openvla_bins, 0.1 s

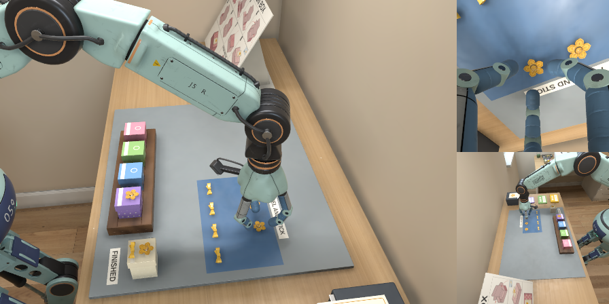R 63 133 804, 0 75 66, 74 -44 51, 38, tips 0 -27 147, 23 13 147, -23 13 146. Base. Camera 673, 1 -75 -66

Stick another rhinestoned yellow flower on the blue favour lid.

128 129 129 128 128 128 68 128 128 128 128 128 128 128 128 128 128 128 128
